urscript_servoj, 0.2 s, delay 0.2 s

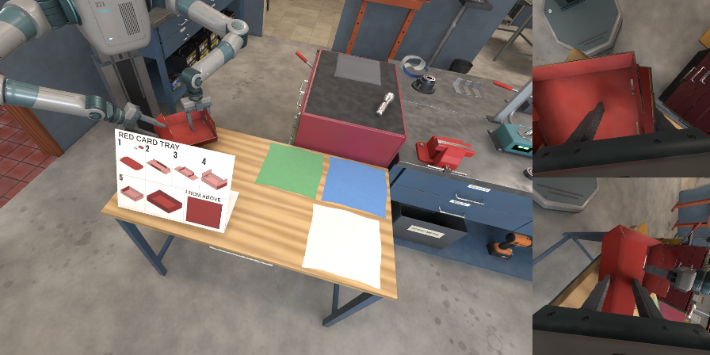R joints 87 53 -120 119 -93 18 -109, 524 -119 871, 17 70 -69, 16 68 72, 52. L joints 78 25 -100 103 75 -79 67, 551 78 815, 1 1 -100, 23 97 2, 80. Torso joints 728. Base. Camera 1441 -411 1650, -41 48 -78, 69 72 8
servoj([1.5260, 0.9286, -2.0959, 2.0687, -1.6243, 0.3092, -1.9078]) # right
rq_move(152) # right
servoj([1.3580, 0.4406, -1.7427, 1.8010, 1.3080, -1.3754, 1.1707]) # left
rq_move(95) # left
set_torso([0.728])
set_base([0.000, 0.000, 0.0000])

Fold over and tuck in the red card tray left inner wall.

servoj([1.6122, 0.7883, -2.1216, 2.0776, -1.8243, 0.5708, -1.5728]) # right
rq_move(158) # right
servoj([1.3551, 0.4300, -1.7529, 1.7916, 1.2994, -1.3833, 1.1764]) # left
rq_move(96) # left
set_base([0.000, 0.000, -0.0005])
